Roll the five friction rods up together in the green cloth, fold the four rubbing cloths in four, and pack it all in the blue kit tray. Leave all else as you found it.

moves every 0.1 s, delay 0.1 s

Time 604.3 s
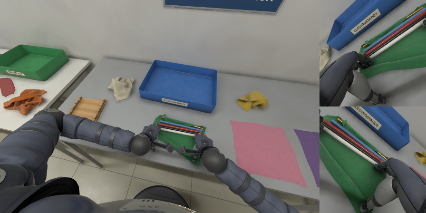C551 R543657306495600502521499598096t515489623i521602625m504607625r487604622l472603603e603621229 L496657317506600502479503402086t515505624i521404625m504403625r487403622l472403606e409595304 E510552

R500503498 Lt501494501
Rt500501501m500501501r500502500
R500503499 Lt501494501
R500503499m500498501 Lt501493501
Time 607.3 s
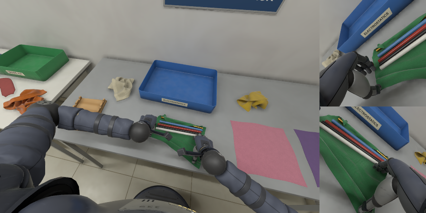C552 R543657305495600503521498598096t516488623i522605624m504606626r487607622l472604602e603621228 L490651329496600505479504402035t515478624i521428625m504427625r487427622l472425609e407588307 E510552

Li500502500m500501500
Lt500501500m500501500l500501500
Rm500497500 Lt500498500i500502500m500501500
L501501500t499500500i500501500m500501500r500502500l500501500
L503501500499500499500t500497500i500501500l500502500
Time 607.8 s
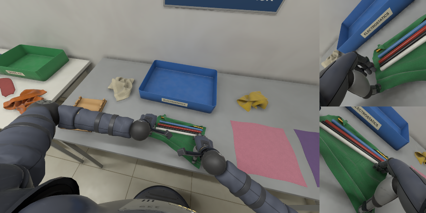C552 R543657305495600503521498598096t516488623i522605624m504606625r487607622l472604602e603621228 L490651329496600505479504402031t515477624i521432625m504430625r487431622l472428609e408588307 E510552

Rm499497501 L504501499498500498500t501491498i500504499m500503499r500503500l500503500
L503502499497500498500t500496500i500502500m500504500
L502503499497500498500t500497500i500502500m500501500r500503500l500503500
L501503499498500498500t499503501i500499501l500501500
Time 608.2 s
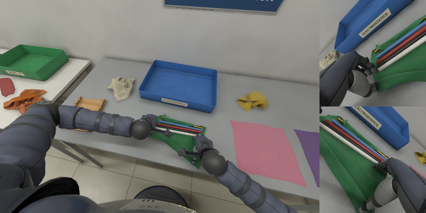C552 R543657304495600503521498598096t516488623i522605624m504606625r487607622l472604602e603621228 L492652329498600501479501402023t515472624i521434625m504433625r487434622l472431609e408588307 E510552

L501504499498500498500t500497500i500504500m500505500r500504500l500505500
L501506499498500499500i500505500m500505500
L500507499498500500500t500496500m500505500
Rm500497502 L500508499498500501500t500497500m500500499r500504500l500504500
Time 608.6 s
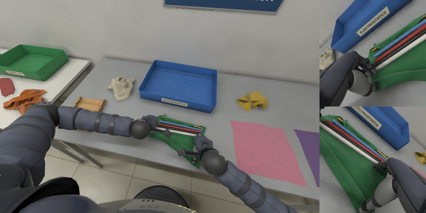C552 R543657304495600503521498598096t516488623i522605624m504606625r487607622l472604602e603621228 L492654328500600499479499402016t515469624i521438625m504437625r487438622l472436609e407589307 E510552

L500507500t500501500m500501500r500502500l500502500
L500504500t500498499i500502499r500504500l500504500
Lt500501500i501500500m500499501r500501500l500501500
Lt500497500i500501500m500499500r500502500l501502500
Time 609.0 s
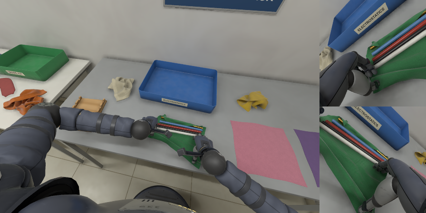C552 R543657305495600503521498598096t516488623i522605624m504606626r487607622l472604602e603621228 L492656328499600498479497402014t515468624i521440625m504438625r487442622l472440609e408590306 E510552

Lt501491498i500504499m500501499
Lt501485495i499508497m500504498
L501501501t501490497i500506498m500504499r500501499l500501500
Rm500498500 L501502501t500498499i500501500m500502500
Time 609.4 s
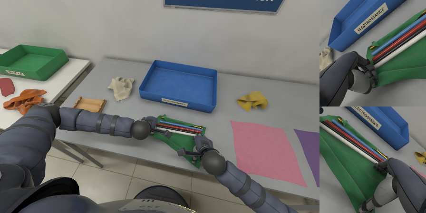C552 R543657305495600503521498598096t516488623i522605624m504606626r487607622l472604602e603621228 L492656328499600498479498402001t516458621i521444623m504440624r487443622l473441609e408590306 E510552

L500503500t500501501m500500501r500501500l500501500
L500504500t500503501i500500501r500501500l500501500
L500504500t500504502i500499501r500502500l500502500
L500504500
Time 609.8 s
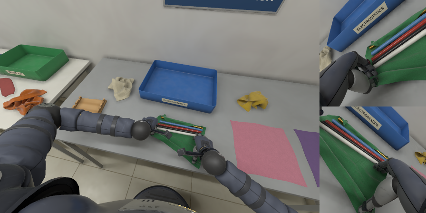C552 R543657305495600503521498598096t516488623i522605624m504607625r487607622l472604602e603621228 L492657328499600498479498402003t516460622i521445624m504441624r487444621l473442609e408590306 E510552

Lt499503501
L500504500499500500500r500501500l500501500
Rm500497501
L499501499t500504501i500496501m500498501r500498500l500498500
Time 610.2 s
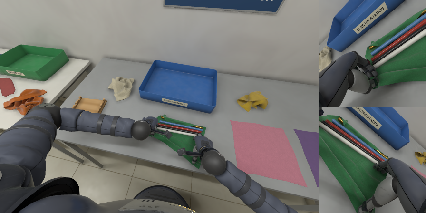C552 R543657305495600503521498598096t516488623i522605624m504607625r487607622l472604602e603621228 L492657328500600498479498402004t515462623i521445624m504441624r487446621l473444609e408590306 E510552

L499499499t500507501i500493501m500496501r500493500l500493500
L500498499t500509501i500491501m500494501r500491500l500493500
L500498499t500506501m500496501r500492500l500492500
L500498498t500506500i500493500m500495500r500492500l500491500
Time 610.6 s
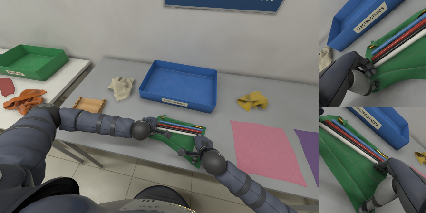C552 R543657304495600503521498598096t516488623i522605624m504606625r487607622l472604602e603621228 L492657327500600497479497402019t515470624i521436625m504436625r487437621l472436609e407590306 E510552

L499499498i500497500m500497500r500495500l500494500
Rm500497502 L499500498t500505500i500495500m500495500r500495500l500494500
L500500498i500497500l500497500
L500500498t500505500i500496500m500495500r500496500l500496500
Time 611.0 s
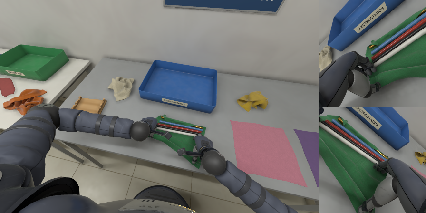C552 R543657305495600503521498598096t516488623i522605624m504606626r487607622l472604602e603621228 L492656326500600497479497402030t515475624i521430625m504431625r487430621l472428609e407590306 E510552

L500500498i500497500r500496500l500497500
L499500498t500505500i500496500m500496500r500496500l500496500
L499500497501500500500i500496500m500497500r500496500l500496500
Rm500498500 L500501497t500504500i500496500m500496500r500496500l500496500
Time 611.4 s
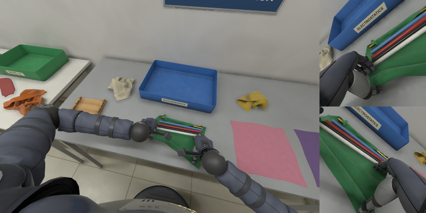C552 R543657305495600503521498598096t516488623i522605624m504606626r487607622l472604602e603621228 L491656325500600498479498402040t515481624i521426625m504426625r487425621l472423609e407591305 E510552

L500501498t500504500i500497500m500497500r500497500l500496500
L500500498t500504500i500496500m500496500r500496500l500496500
L499500498t500504500m500497500l500497500
L499500498t500504500i500496500m500496500r500496500l500497500
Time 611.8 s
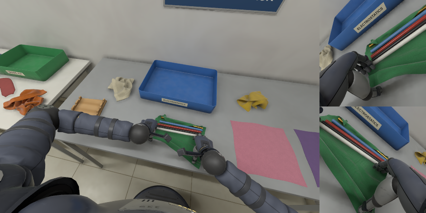C552 R543657304495600503521498598096t516488623i522605624m504606625r487607622l472604602e603621228 L491656324500600498479498402049t515485624i521421625m504421626r487421621l472418609e406591305 E510552

L500500498i500497500m500497500r500497500l500497500
L500500498t500504500i500496500m500496500r500496500l500496500
L500500498i500497500r500497500
L499500498t500504500i500496500m500496500r500496500l500497500
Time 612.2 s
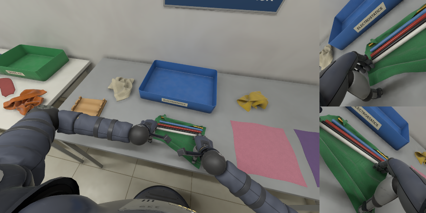C552 R543657304495600503521498598096t516488623i522605624m504606625r487607622l472604602e603621228 L491656323500600498479498402057t515489624i521417625m504417626r487416621l472414609e406591305 E510552

L499501497l500497500
Lt500504500i500496500m500496500r500496500l500497499
L500500498
L500500498t500504500i500496500m500496500r500496500l501497499
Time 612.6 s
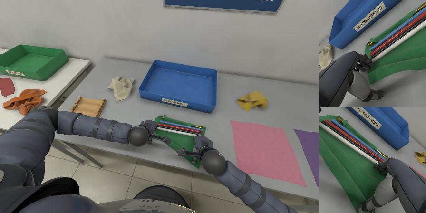C552 R543657304495600503521498598096t516488623i522605624m504606625r487607622l472604602e603621228 L491656322500600498479498402066t515493624i521413625m504413626r487412621l473412610e406592304 E510552

Rm500498501 L499500497t500504500
Lt501505500i500496500m500496500r500496500l499494498
L500500498501500500500i500497500m500497500
L500500498t500504500i500496500m500496500r500496500l500496499
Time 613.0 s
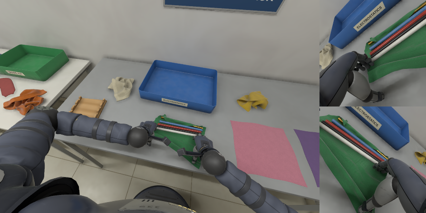C552 R543657304495600503521498598096t516488623i522605624m504606625r487607622l472604602e603621228 L490656321500600499479499402075t515498624i521408625m504408626r487408621l472406608e406592304 E510552

L500500497t500503500i500497500m500496500r500496500
L499501498t500504500i500496500m500496500r500496500l500496498
L500501498t500503500i500496500m500496500r500497500
L500500498t500504500i500496500m500496500r500496500l499495498
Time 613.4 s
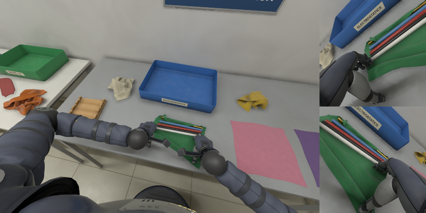C552 R543657304495600503521498598096t516488623i522605624m504606625r487607622l472604602e603621228 L490656320500600499479499402085t515503624i521403625m504403626r487403622l473405607e406592303 E510552

L500500497t500504500i500497500m500496500r500496500l499495498
L499500498i500497500m500497500r500496500l500495498
L500500498t500502500
L500500499
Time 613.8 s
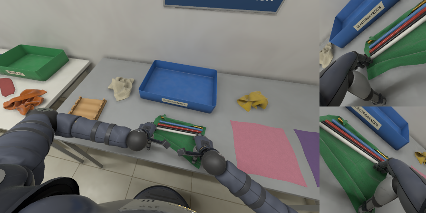C552 R543657304495600503521498598096t516488623i522605624m504607625r487607622l472604602e603621228 L490656319500600499479499402093t515507624i521399625m504399626r487398622l473400605e405593303 E510552

L500500499
hold
L500500500
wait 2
L500497501t500499500i500501500m500501500r501501500
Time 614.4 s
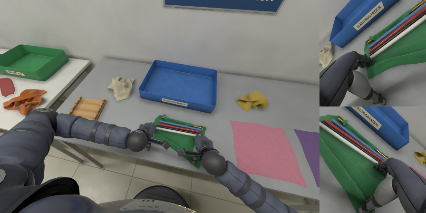C552 R543657304495600503521498598096t516488623i522605624m504606625r487607622l472604602e603621228 L490656318500600499479499402094t515508624i521399625m504399626r487398622l473400605e405593303 E510552

L500494501500501500500t500496500i500504500m500503500r501504500l499501501
L500493502t500494501i500503501m500501500r500506500l500503502
L501495503t500497500i500502500m500502500r500503500
Rm500497502 L501497503t500497500i500504500m500504500r500503500
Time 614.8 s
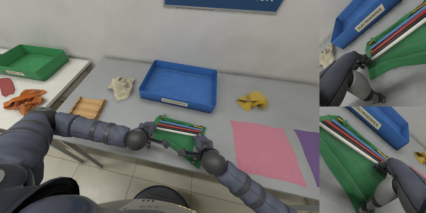C552 R543657304495600503521498598096t516488623i522605624m504607625r487607622l472604602e603621228 L490654319500600499478499402086t515503625i521402626m504401626r488403622l473404607e405592303 E510552

L501499504t500497500i500502500r500505500l500503501
L501500504t500496500i500503500m500504500
Rm500498501 L501500504t500496500i500503500m500505500r500505500l499503501
L501500504t500496500r500504500l499500500
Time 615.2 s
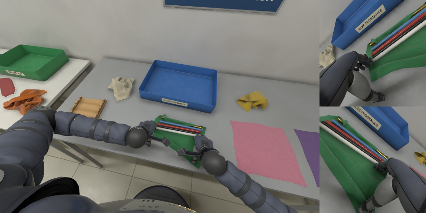C552 R543657305495600503521498598096t516488623i522605624m504606626r487607622l472604602e603621228 L490653320500600499478499402077t515498625i521407626m504407626r488408622l473411609e405591304 E510552

Rm500498500 L501500504t500497500i500506500m500505500r500505500l499501500
L502500504t500497500i500502500m500505500r500504500
L502500504t500497500i500505500m500505500r500505500l499501499
L501500504t500497500i500502500m500505500r500504500
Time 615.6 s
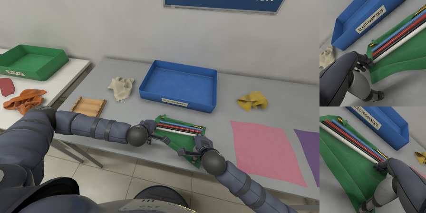C552 R543657304495600503521498598096t516488623i522605624m504606625r487607622l472604602e603621228 L491653322500600499478499402068t515495625i521411626m504413626r488414622l473416611e405591304 E510552

L501500503t500493500i500506500m500505500r500505500l499498499
L501500503t500496500i500508500m500505500r500504500l499497498
L501500504t500493500i500509500m500505500r500505500l499492498
L501500504t500496500i500503500m500505500r500505500
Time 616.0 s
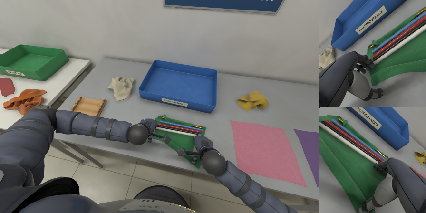C552 R543657304495600503521498598096t516488623i522605624m504606625r487607622l472604602e603621228 L491653323500600499478499402054t515489625i521420626m504419626r488420622l473415611e406591305 E510552

L501500504t500493500i500506500m500506500r500505500
L501501504t500496500m500506500r500504500
L500501504t500496500i500507500m500506500r500505500
L500500503t500496500m500505500r500505500
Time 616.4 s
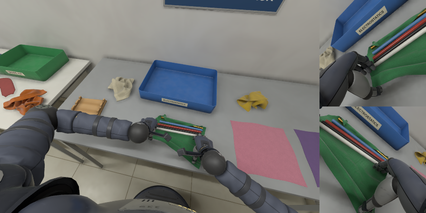C552 R543657304495600503521498598096t516488623i522605624m504606625r487607622l472604602e603621228 L491654325500600499478499402041t515483625i521427626m504427626r488426622l472409609e406591305 E510552

L501500503t500496500i500506500m500506500r500505500
L501500503t500496500r500504500
L501500504t500495500i500506500m500505500r500505500
L501500504t500495500r500504500
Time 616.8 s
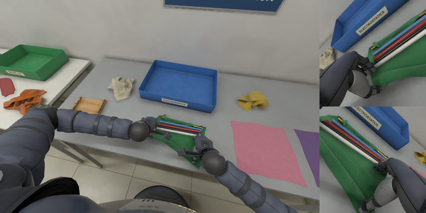C552 R543657305495600503521498598096t516488623i522605624m504606625r487607622l472604602e603621228 L491653326500600499478499402029t515478625i521433626m504433626r488432622l472409609e406590305 E510552

L501501504t500495500i500506500m500505500r500505500
L501502504t500495499i500504499r500504500
L501503504t500495499
L501504502t500496500
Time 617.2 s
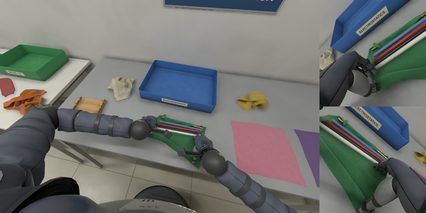C552 R543657304495600503521498598096t516488623i522605624m504606625r487607622l472604602e603621228 L492654328500600499478499402018t515471624i521439625m504438626r488437622l472409609e407590305 E510552

L500505500e501500501
L500506500t500502500m500501499e501500501
L500505501t500496499i500503500m500502499e501501500
L500503500t499498500i500500501m500501500l501503500e500501499
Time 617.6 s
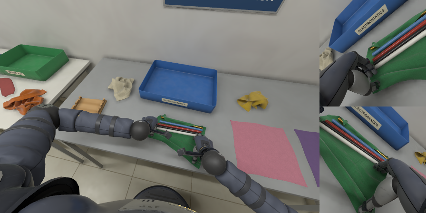C552 R543657304495600503521498598096t516488623i522605624m504606625r487607622l472604602e603621228 L492656328500600499478499402015t516470624i521440625m504439625r488438622l472409609e407591305 E510552

Rm499498501 L500502500t500494499i500502500m500501500r500506500l501512500e500500499
Lt501489497i500506498m500504499r500507500l500519500
Lr500506500l500522500
Lt500497499i500502499r500503500l500521500
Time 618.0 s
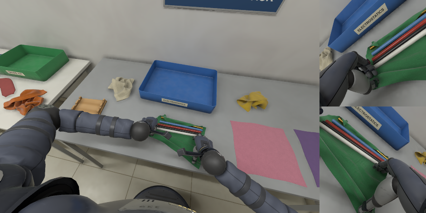C552 R543658305495600503521498598096t516488623i522605624m504606625r487607622l472604602e603621228 L492657328500600499478499402001t516459622i521445624m504443624r488444622l472430609e407591305 E510552

Rm500498501 Lt499503501i500499500r500502500l500514500
Lt499505502i500498501m500499501
L501501500t499505501i500498501l500503500
L501503500t500506502i500495501m500496501r500493500l500494500
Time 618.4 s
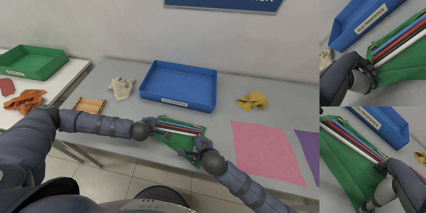C552 R543658305495600503521498598096t516488623i522605624m504606625r487607622l472604602e603621228 L492657328500600499478499402006t515464623i521443625m504442625r488446622l472444609e407591305 E510552

L500504500t500504501l500494500
R500500500500500500500 L500499500t500503501r500494500l500494500
Lt500504501i500497501m500497501
L500500501m500499500
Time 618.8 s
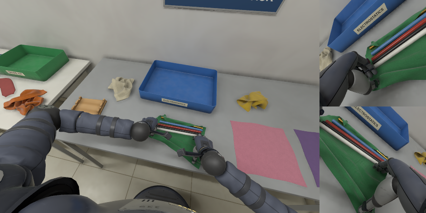C552 R543657304496600503521498598096t516488623i522605624m504605626r487607622l472604602e603621227 L492657327500600499478499402013t515467624i521439625m504439625r488439622l472437609e407591305 E510552

Rm500500499 Lt500501500i500499500
Li500501500
Rm500501500
Rm500501500
hold
Li500499500
L500501500
L500503500
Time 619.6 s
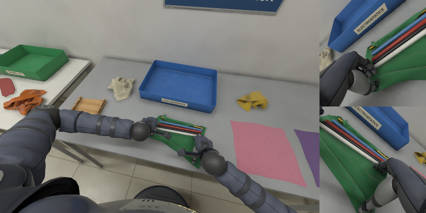C552 R543658304495600503521498598096t516488623i522605624m504606625r487607622l472604602e603621228 L492657328500600499478499402014t515468624i521439625m504439625r488438622l472437610e407591305 E510552

L500504500
hold
L500503500t500499500
hold
Lt500502500i501496500m500498500r500498500l500497500
L500503499
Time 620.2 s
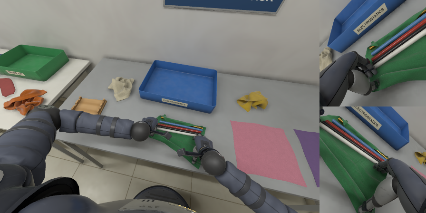C552 R543658304495600503521498598096t516488623i522605624m504606625r487607622l472604602e603621228 L492657328500600499478499402014t515468624i521439625m504439625r488438622l472436610e407591305 E510552

Lt501505500i501494500m500496500r500496500l500496500
L499502498t501506501i500494501m500496501
L499503497t501509501i500492501m500494501r500496500l500496500
L499503497t500508501i500493501m500494501r500497500
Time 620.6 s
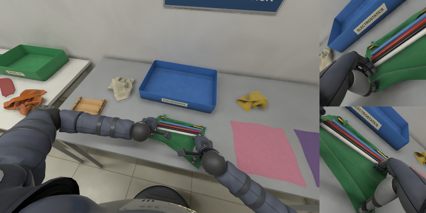C552 R543658304495600503521498598096t516488623i522605624m504606625r487607622l472604602e603621228 L492657327500600499478499402022t515472624i521435625m504435625r488434622l472432610e407592305 E510552

L499503497t500507500i500491500m500492500r500496500l500496500
L499503498i500492500m500493500
L499503498t500506500i500492500m500492500r500496500l501496500
L499503497
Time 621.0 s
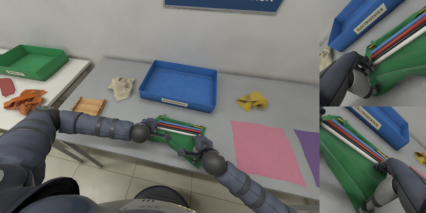C552 R543658304495600503521498598096t516488623i522605624m504606625r487607622l472604602e603621228 L492657326500600500478500402037t515479624i521427625m504428625r488430622l472428610e407592304 E510552

L499504497t500506499i499493500m500494500r500496500l500496500
L499504497r500497500
L498503497t500505500i500494501m500494501r500496500l500496500
L498503498t500501500
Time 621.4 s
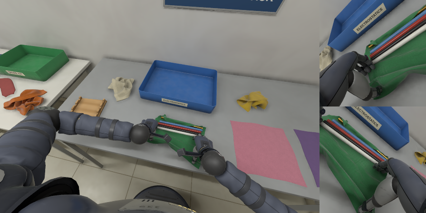C552 R543658304495600503521498598096t516488623i522605624m504606625r487607622l472604602e603621228 L492658325500600500478500402048t515485624i521421625m504422624r488425622l472423610e406592304 E510552

L499504498t500498500i500496500r500501500l500500499
L499504497t500498500i500499500m500499500r499500500l500500499
L498504497t500501500r500496500l500496500
L498504497t500503500r500494500l500494500
